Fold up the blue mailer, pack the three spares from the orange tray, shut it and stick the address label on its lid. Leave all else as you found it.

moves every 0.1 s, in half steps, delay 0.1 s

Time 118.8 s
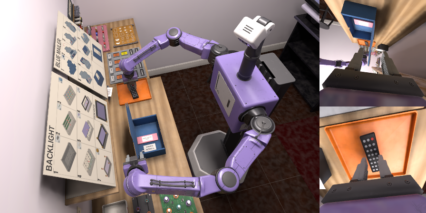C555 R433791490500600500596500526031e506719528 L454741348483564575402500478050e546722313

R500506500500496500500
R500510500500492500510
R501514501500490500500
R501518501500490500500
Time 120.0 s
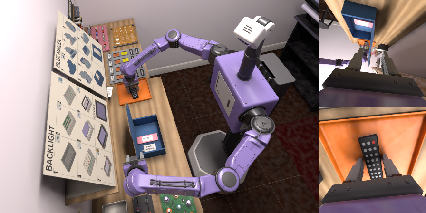C555 R433800490500600500594500533041e505722527 L454741348483564575402500478050e546722313

hold
R500498500
R500470500
R500442500
R500440500
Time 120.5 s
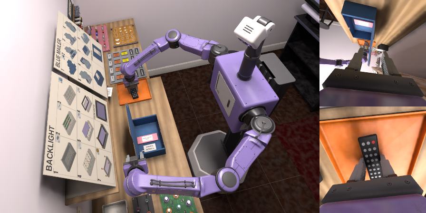C555 R433796490500600500594500533041e506720528 L454741348483564575402500478050e546722313

R503460500
hold
hold
hold
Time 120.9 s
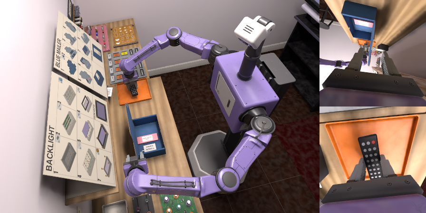C555 R434791490500600500594500533041e506718528 L454741348483564575402500478050e546722313

hold
R516462476500526500500e506488506
R531430452500552500500
R542422429500574500500
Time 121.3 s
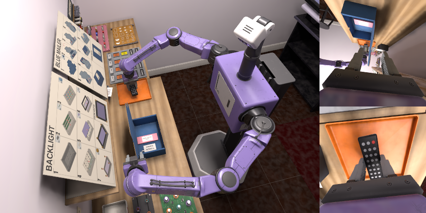C555 R434789489500600500596500527041e507717529 L454741348483564575402500478050e546723313

R548440415500584500500
R551462404499588499500e492464480
R554474395499590499500e489468475
R555480391499592499500
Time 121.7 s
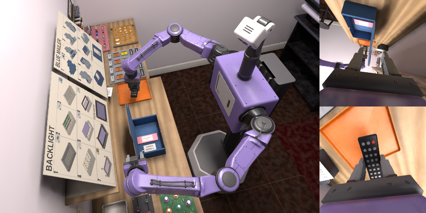C555 R442779475499600500598501481041e506710527 L454741348483564575402500478050e546722313

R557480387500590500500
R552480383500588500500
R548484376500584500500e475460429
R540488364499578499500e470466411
